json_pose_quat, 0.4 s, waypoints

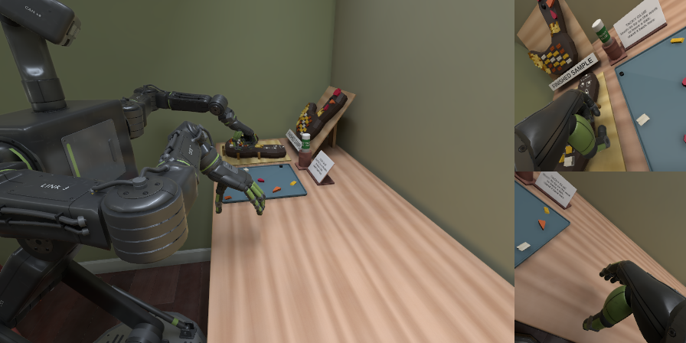R 400 70 87, -1 0 -100, 98 20 -1, 88, tips 15 -5 124, 21 98 125, 4 98 126, -12 99 122, -28 99 105. L 332 558 67, -6 0 -100, -88 -47 5, 10, tips 18 -30 107, 17 -65 108, 6 -44 73, -10 -40 65, -21 -39 59. Base. Camera 538 -524 461, -13 90 -41, 99 13 -4
{"right": {"position": [0.400, 0.070, 0.087], "rotation": [0.002, -0.633, -0.774, 0.003], "gripper": 0.088, "thumb": [0.015, -0.005, 0.124], "index": [0.021, 0.098, 0.125], "middle": [0.004, 0.098, 0.126], "ring": [-0.012, 0.099, 0.122], "little": [-0.028, 0.099, 0.105]}, "left": {"position": [0.332, 0.558, 0.067], "rotation": [0.015, 0.857, -0.514, -0.024], "gripper": 0.010, "thumb": [0.018, -0.030, 0.107], "index": [0.017, -0.065, 0.108], "middle": [0.006, -0.044, 0.073], "ring": [-0.010, -0.040, 0.065], "little": [-0.021, -0.039, 0.059]}, "base": [0.000, 0.000, 0.000]}

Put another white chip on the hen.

{"right": {"middle": [0.004, 0.099, 0.125], "little": [-0.028, 0.100, 0.105]}, "left": {"position": [0.345, 0.484, 0.055], "rotation": [0.001, 0.884, -0.467, -0.006], "thumb": [0.018, -0.029, 0.107], "index": [0.017, -0.064, 0.108], "middle": [0.006, -0.044, 0.074], "ring": [-0.010, -0.040, 0.066], "little": [-0.021, -0.039, 0.060]}}
